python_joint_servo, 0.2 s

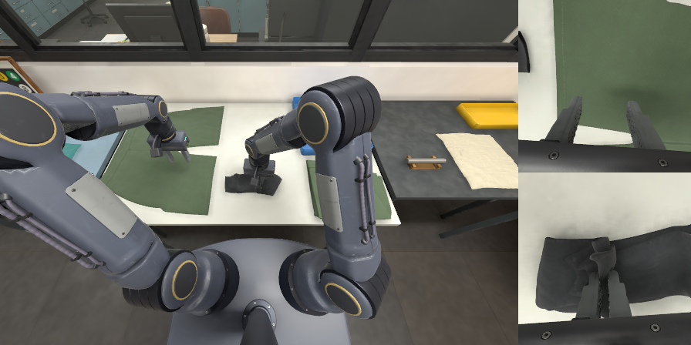R joints -41 51 -16 103 -9 38 42, 414 -1 814, 0 -1 -100, 10 100 -1, 8. L joints -5 22 -14 101 -18 55 1, 446 292 923, 0 0 -100, 1 100 0, 50. Torso joints 474. Base. Head 0 58. Camera 42 1 1474, 53 0 -85, 0 -100 0
right.servo_j([-0.713, 0.887, -0.281, 1.797, -0.150, 0.662, 0.738])
right.gripper.move(0.008)
left.servo_j([-0.088, 0.386, -0.250, 1.768, -0.313, 0.968, 0.025])
left.gripper.move(0.050)
torso.move(0.474)
base.move(0.000, 0.000, 0.000)
head.move(-0.001, 1.011)

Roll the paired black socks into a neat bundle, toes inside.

right.servo_j([-0.710, 0.896, -0.280, 1.794, -0.150, 0.656, 0.737])
head.move(-0.002, 1.011)
